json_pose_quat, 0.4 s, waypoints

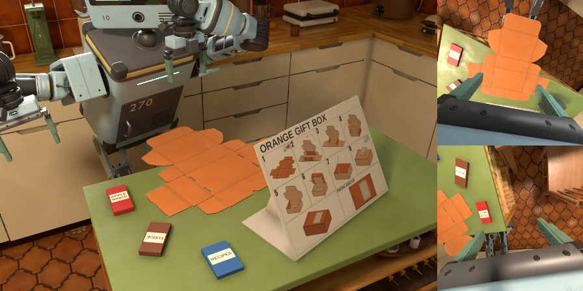R 368 -497 236, 11 15 -98, -24 -96 -17, 110. L 366 -12 305, 0 0 -100, 0 100 0, 110. Base. Camera 1363 -688 762, -67 53 -51, 63 77 -2
{"right": {"position": [0.368, -0.497, 0.236], "rotation": [0.079, -0.988, 0.126, -0.044], "gripper": 0.110}, "left": {"position": [0.366, -0.012, 0.305], "rotation": [0.000, 0.001, -1.000, 0.001], "gripper": 0.110}, "base": [0.000, 0.000, 0.000]}

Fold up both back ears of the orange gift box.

{"right": {"position": [0.447, -0.391, 0.165], "rotation": [0.204, -0.966, 0.159, -0.014]}}
